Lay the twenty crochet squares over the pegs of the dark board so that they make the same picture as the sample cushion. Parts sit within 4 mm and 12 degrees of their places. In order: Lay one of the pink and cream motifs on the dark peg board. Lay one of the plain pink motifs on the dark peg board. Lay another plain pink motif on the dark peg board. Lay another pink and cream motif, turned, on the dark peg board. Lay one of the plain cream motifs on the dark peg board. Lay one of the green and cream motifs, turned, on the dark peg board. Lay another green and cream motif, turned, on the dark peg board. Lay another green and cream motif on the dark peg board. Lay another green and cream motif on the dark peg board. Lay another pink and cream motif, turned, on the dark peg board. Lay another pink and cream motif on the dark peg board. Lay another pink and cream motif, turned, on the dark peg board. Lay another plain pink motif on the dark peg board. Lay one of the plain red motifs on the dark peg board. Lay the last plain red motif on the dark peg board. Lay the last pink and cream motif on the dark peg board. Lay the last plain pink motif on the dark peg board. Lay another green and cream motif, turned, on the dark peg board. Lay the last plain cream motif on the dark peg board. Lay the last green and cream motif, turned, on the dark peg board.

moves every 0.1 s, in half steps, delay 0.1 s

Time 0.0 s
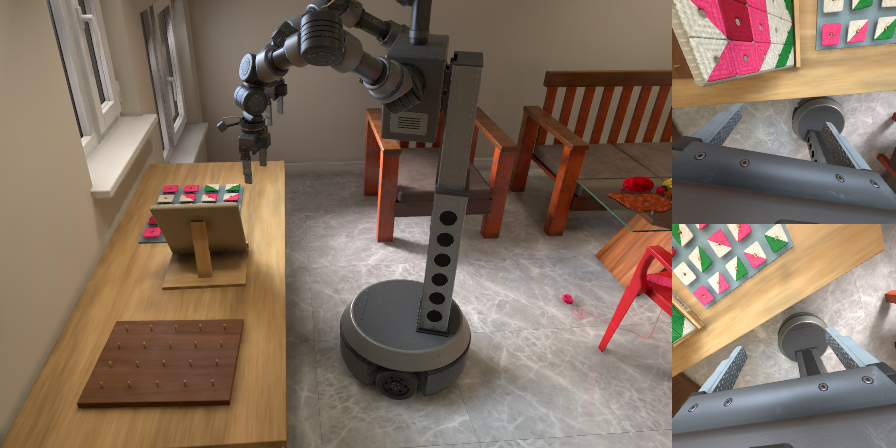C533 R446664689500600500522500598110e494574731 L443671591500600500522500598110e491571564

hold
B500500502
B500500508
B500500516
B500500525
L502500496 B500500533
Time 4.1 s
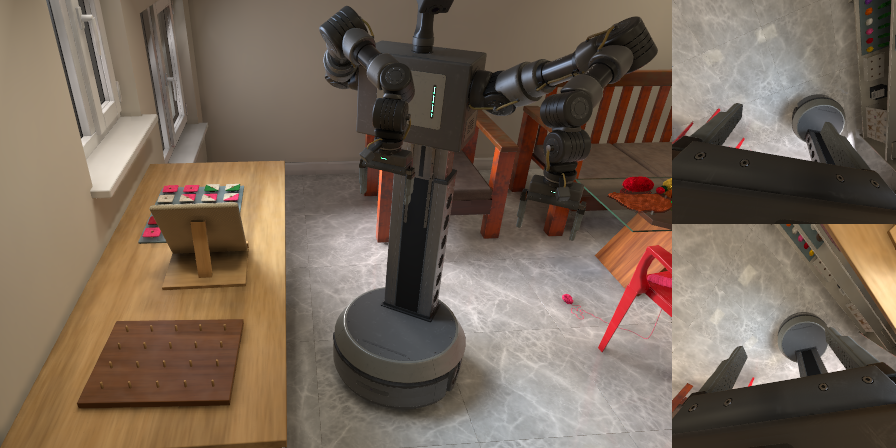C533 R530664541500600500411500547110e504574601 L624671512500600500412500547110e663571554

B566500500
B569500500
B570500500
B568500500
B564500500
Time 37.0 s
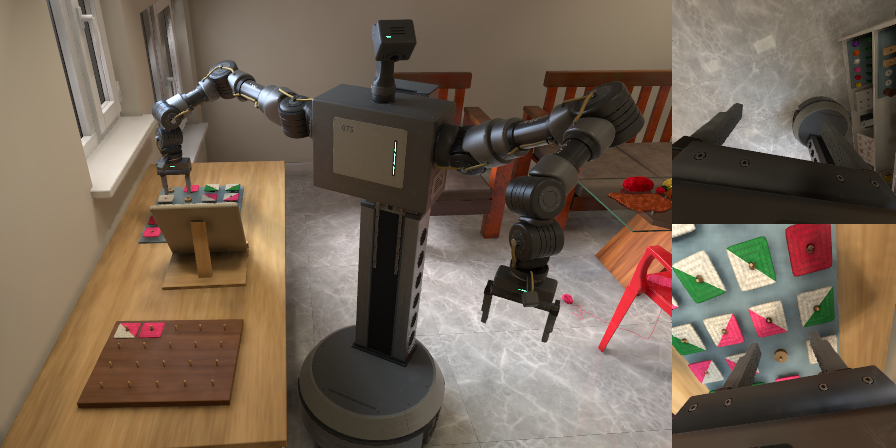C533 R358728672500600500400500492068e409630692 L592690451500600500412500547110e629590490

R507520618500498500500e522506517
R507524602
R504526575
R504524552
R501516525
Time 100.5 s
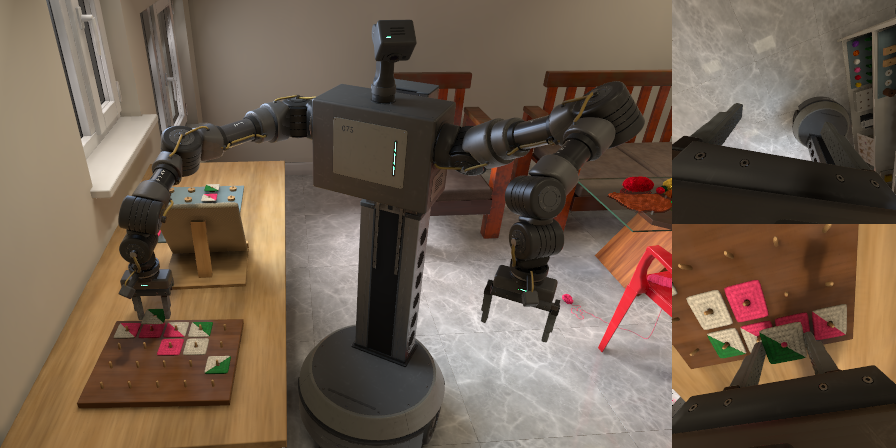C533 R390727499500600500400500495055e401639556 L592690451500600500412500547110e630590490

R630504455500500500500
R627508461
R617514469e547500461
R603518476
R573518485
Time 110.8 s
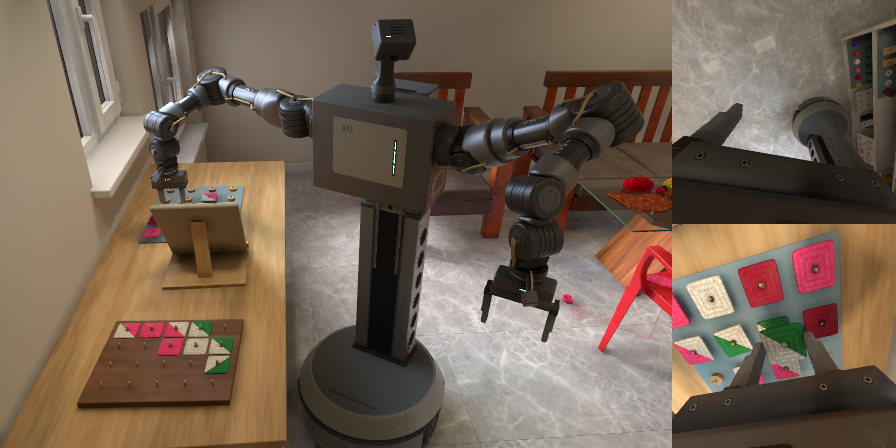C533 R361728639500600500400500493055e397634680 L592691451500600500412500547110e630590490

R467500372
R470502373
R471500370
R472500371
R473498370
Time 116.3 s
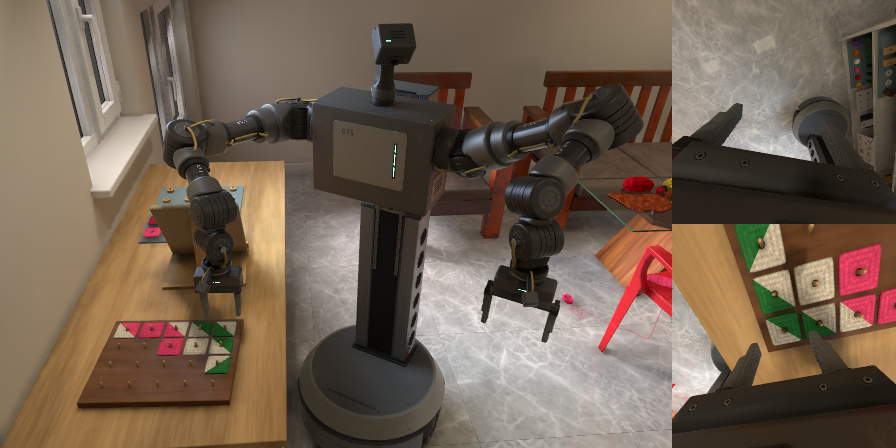C533 R430726503500600500400500496068e405633553 L592690451500600500412500547110e630591491

hold
hold
hold
B500500503
B500500513
B500500527
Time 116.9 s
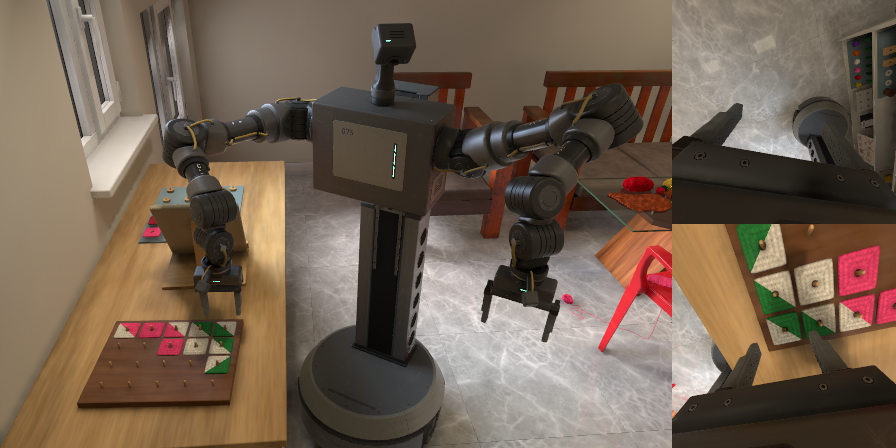C533 R430726502500600500400500496068e405633553 L592690451500600500411500546110e630591491

R503498498 L503500501 B500500541
L506502501 B500500552
L506500501 B500500562
R502500499 L504500502 B500500570
R502500499500498500500 B500500575
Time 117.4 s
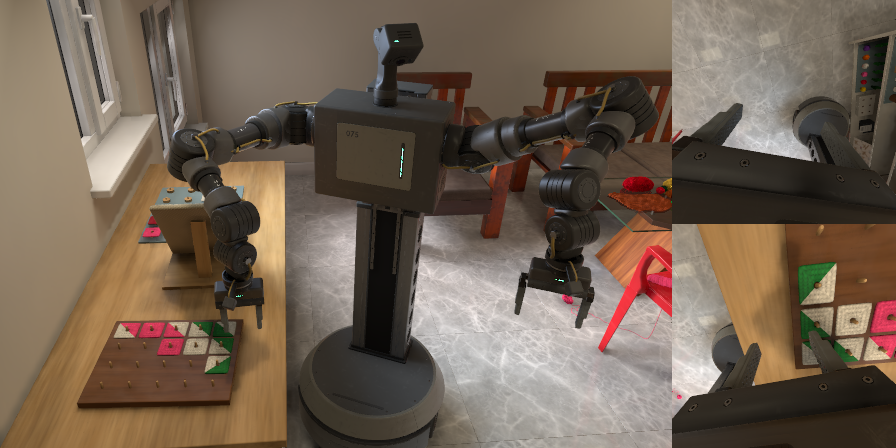C533 R447726487500600500402500481068e415633533 L615690462500600500405500532110e647591507

B500500577
B500500577
B500500573
B500500566
B500500558
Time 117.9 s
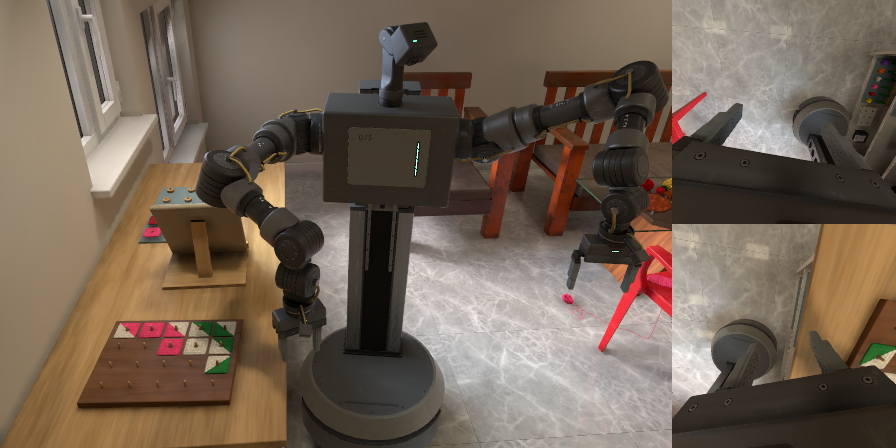C533 R484726467500600500411500454068e440633502 L652691489500600500400500505110e670591541

R496500500 B500500548
B500500536
B500500523
R496500500 L496498498 B501500509
R496500500500502500500 L495498496 B509500501
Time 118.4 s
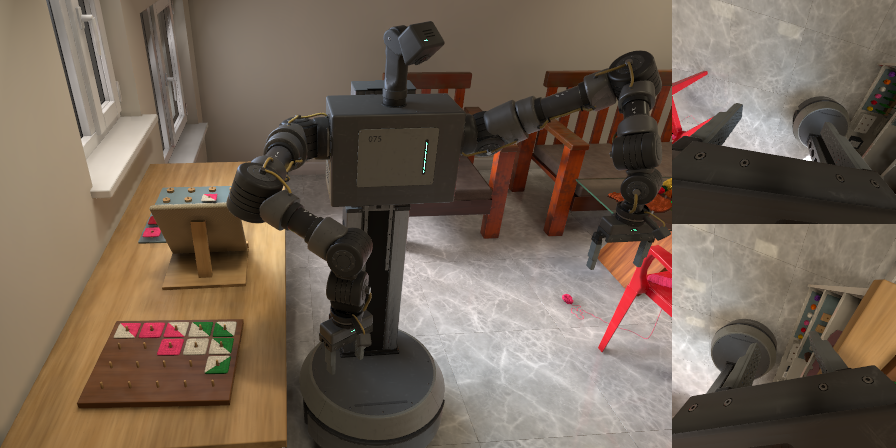C533 R507725460500600500420500440068e458633488 L670691509500600500401500489110e678591564

B523500498
B537500499
B549500499
B557500499
B560500499
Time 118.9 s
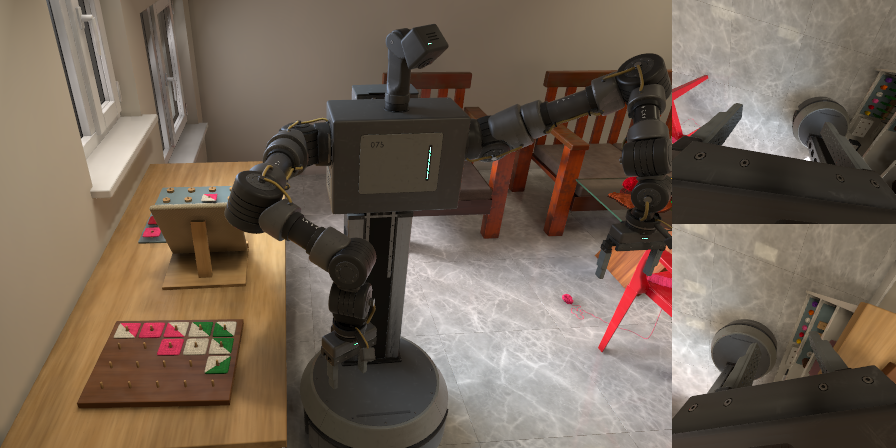C533 R508725447500600500419500441068e459633474 L670690495500600500401500489110e680591549

B559500499
R498498504 B554500499
B545500499
B532500499
B517500500
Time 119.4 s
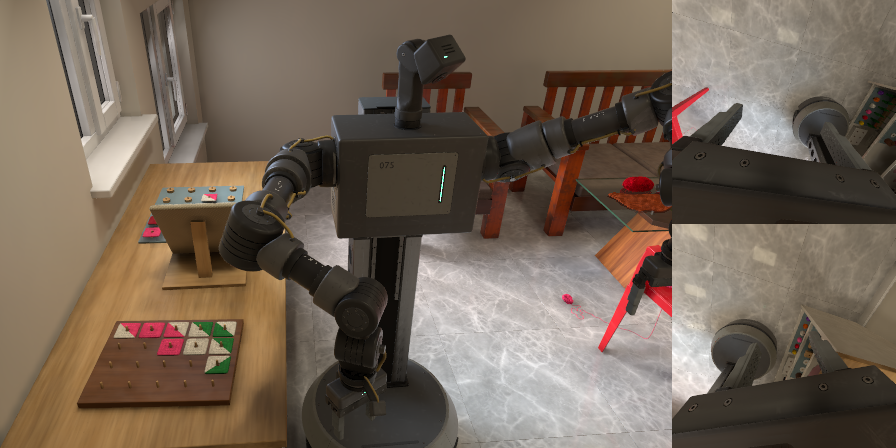C533 R510726417500600501419500441068e462633446 L673691465500600500401500489110e683591520

B505500496
B499500484
B499500468
R496502498 L497500495 B500500453
R494506494 B500500441
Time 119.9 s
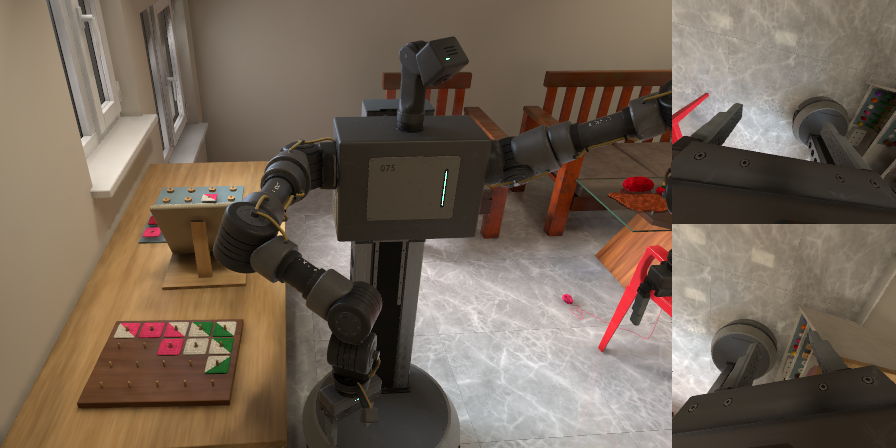C533 R505725416500600500417500445068e458633445 L670690457500600500400500494110e681591510

L496500493 B500500432
B500500428
R499496506 B500500427
L499500503 B500500428
B500500435
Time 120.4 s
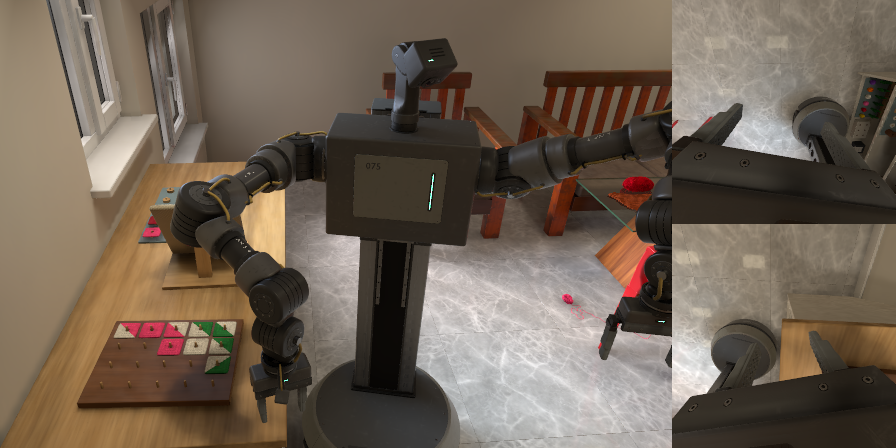C533 R470726429500600500406500467068e432633469 L640690427500600500402500518110e665591477

B500500445
L503500501 B500500457
R503498501 B500500471
R504498500 L507500503 B500500487
R505498497
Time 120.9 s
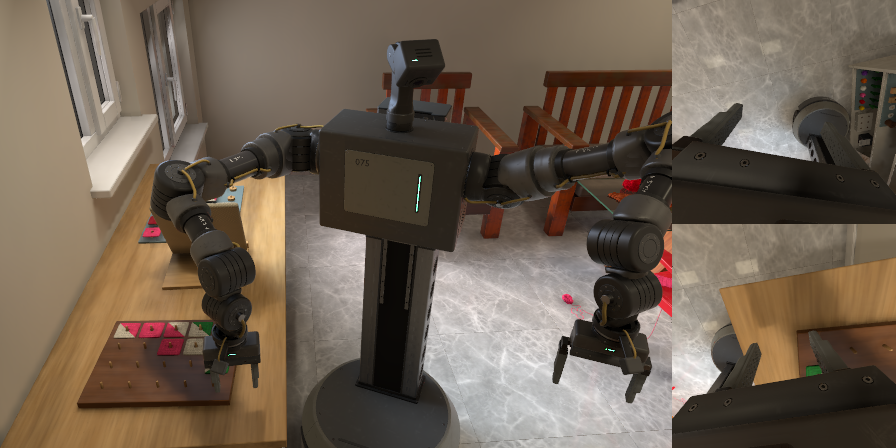C533 R447726444500600500401500485068e417633491 L614690411500600500407500536110e647591456

hold
R502500499 L503500501
hold
hold
hold
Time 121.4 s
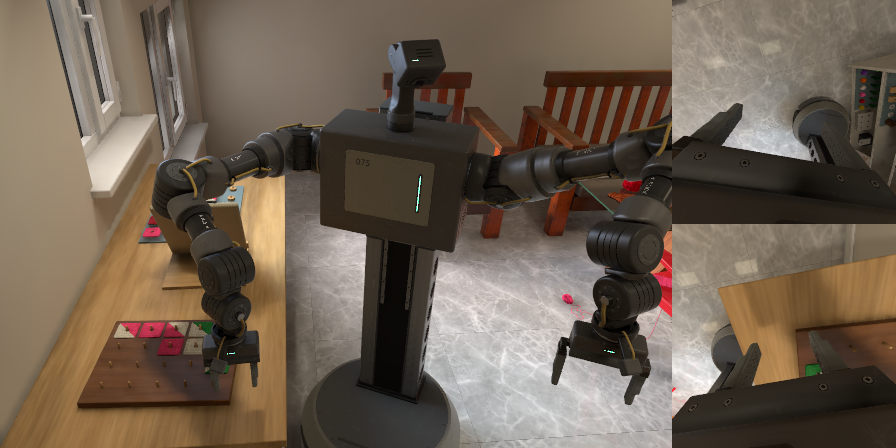C533 R448726444500600500401500485068e417633491 L614690411500600500407500536110e648591456

hold
R486506508
R468512517
R442512532
R420506543
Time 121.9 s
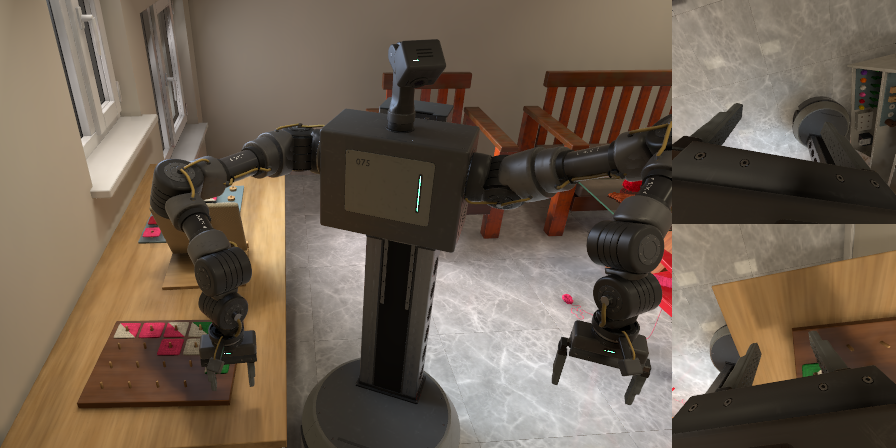C533 R445727445500600500401500485068e415633493 L614691411500600500407500536110e648591456

R400502555
R389500564e433490577
R385498569
R386498571
R389500576
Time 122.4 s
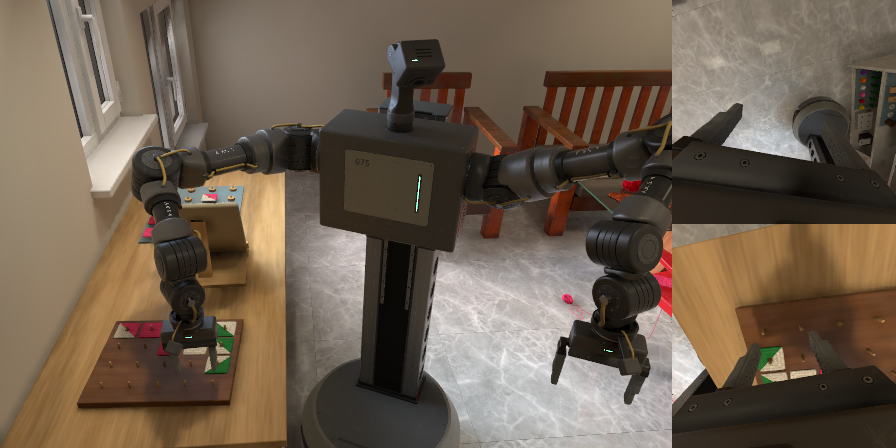C533 R420727459500600500401500485068e399632510 L614690411500600500407500536110e648591456

R391500578
R393500581500498500500e457494593
R393500586e462494594
R397500588e469496590
R397498592
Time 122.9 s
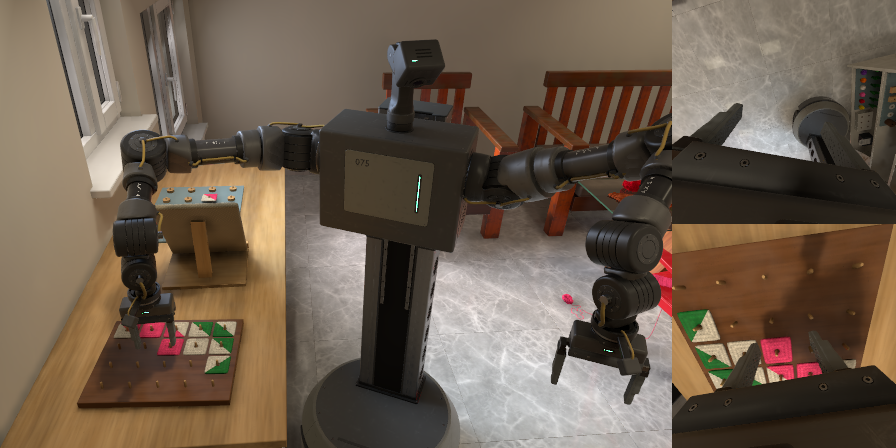C533 R393728478501600500401501484068e387632533 L614690411500600500407500536110e648591456

R406500594
R410500601501498502500
R415500605
R418500610
R426500612
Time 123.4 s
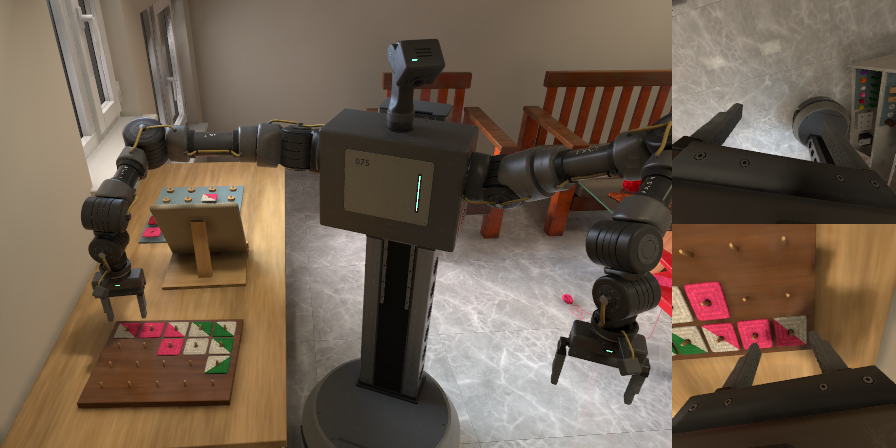C533 R368727502500600500401500483068e381633556 L614690411500600500407500536110e648591455

R431500616500498500500
R439500621
R446500625501498502500
R457500628501496502500
R464500628
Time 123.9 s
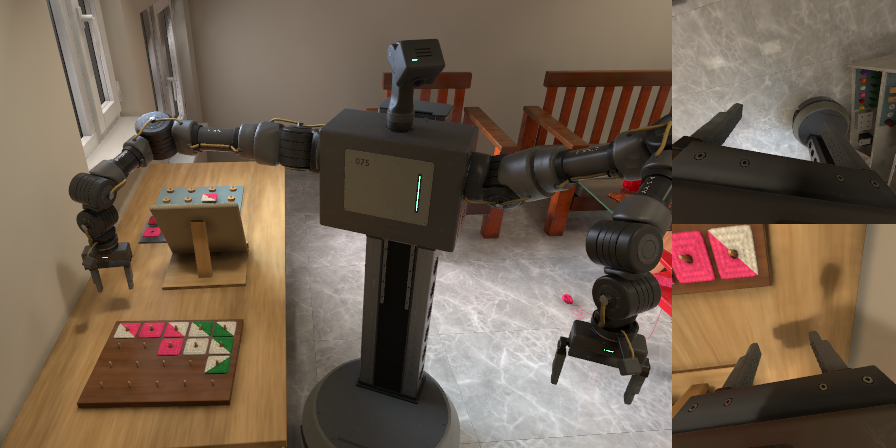C533 R351728532500600500402500482068e381637580 L614690411500600500407500536110e648591455

R475500631500492500500
R485500634500488500500
R494500634500484500500e537516593
R504502634501482502500e540498591
R514500635501478502500e545476587 Le501500502
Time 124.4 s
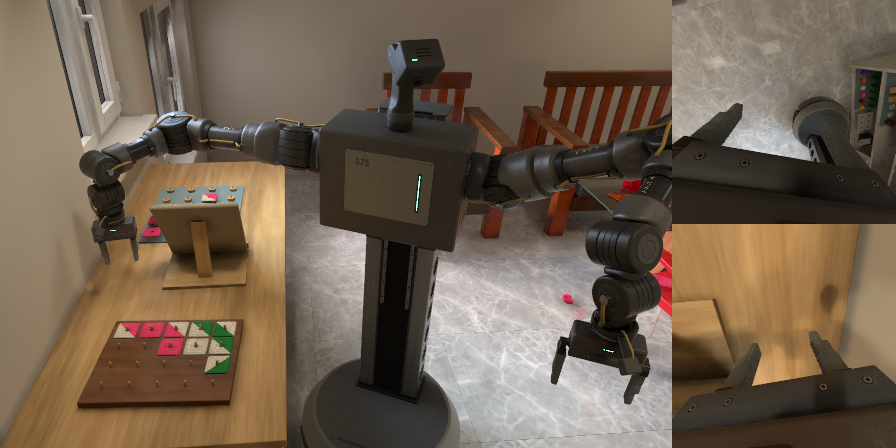C533 R345728565501600499404500474068e388644604 L614690412500600500407500536110e648591455

R521498633501474502500e548460581 Le501500502
R524498633500468500500e548444569
R527498630500464500500e548446562
R527498630500458500500e547460556
R528500629500452500500
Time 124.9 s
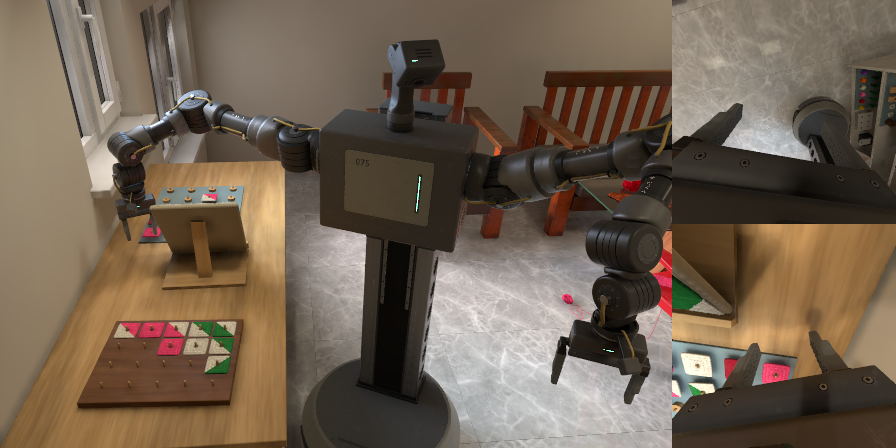C533 R350728598500600500413500451068e400634623 L614690412500600500407500536110e648591456

R528500629500448500500
R530502627501444502500
R531498625501440502500
R530500623501436502500
R528506617500434500500e522490517
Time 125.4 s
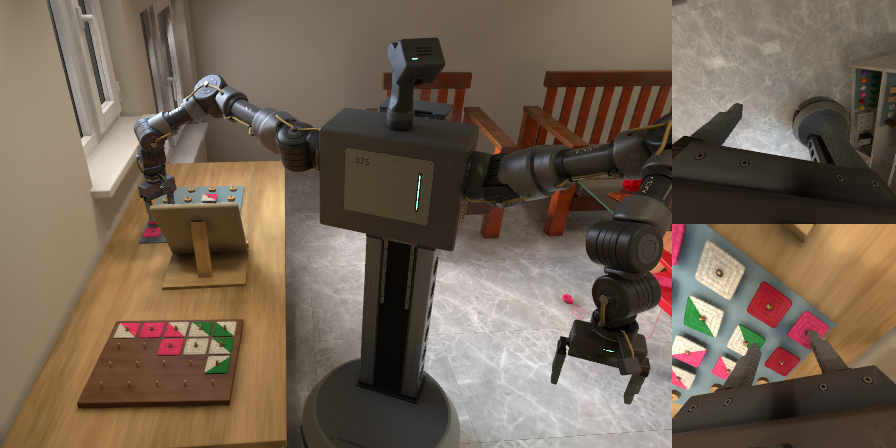C533 R356728630500600500444500417068e410626634 L614690412500600500407500536110e648591455

R526514613502434499500e515504512
R525522600502438499500e508516509
R522524588500444500500
R516526563500456500500
R509522541501470502500
